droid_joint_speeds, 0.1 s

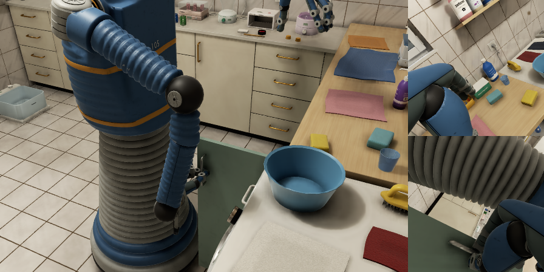R joints 75 6 -8 85 -106 90 -98, 387 -101 711, 43 89 -14, -90 43 0, 0, tips 27 64 197, 30 85 200, 11 72 101, -19 69 90. L joints 154 60 36 127 -103 -41 53, 625 290 1227, 20 -7 -98, -93 30 -21, 154, tips 27 17 196, 37 -167 198, 7 -168 200, -22 -169 194. Torso joints 341. Camera 912 -1199 1669, -36 76 -54, 90 43 0

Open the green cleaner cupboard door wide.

[0.00, 0.00, 0.00, 0.00, 0.00, 0.00, 0.00, 1.00, 0.000, 0.000, 0.000, 0.000, 0.000, 0.000, 0.000, 0.000, 0.000, 0.000, 0.000, 0.000, 0.00, 0.00, 0.00, 0.00, 0.00, 0.00, 0.00, 0.00, 0.000, 0.000, 0.000, 0.000, 0.000, 0.000, 0.000, 0.000, 0.000, 0.000, 0.000, 0.000, 0.000]
